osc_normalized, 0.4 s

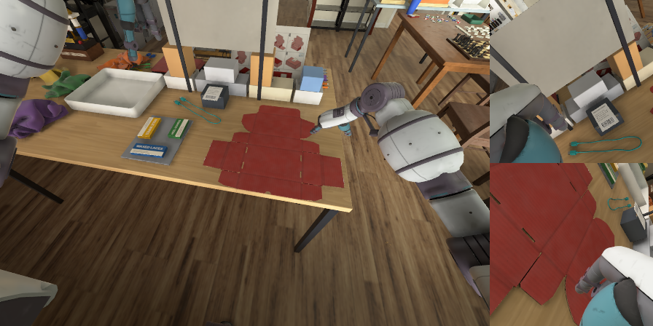R 839 -212 76, 41 -21 -89, 10 98 -19, 83, tips 21 -14 152, 22 125 154, 8 54 93. L 725 411 406, 0 0 -100, -100 0 0, 83, tips 22 14 152, 22 -126 154, 8 -54 93. Base. Camera 192 15 630, 60 12 -79, 20 -98 0

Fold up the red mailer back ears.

[-0.123, 0.100, 0.025, 0.271, 0.360, 0.041, -0.41, 0.000, 0.000, 0.000, 0.000, 0.000, 0.000, 0.000, 0.000, 0.000, 0.000, 0.000, 0.000, 0.000, 0.000, 0.000, -0.41, 0.000, 0.000, 0.000, 0.000, 0.000, 0.000, 0.000, 0.000, 0.000, 0.000, 0.000, 0.000]
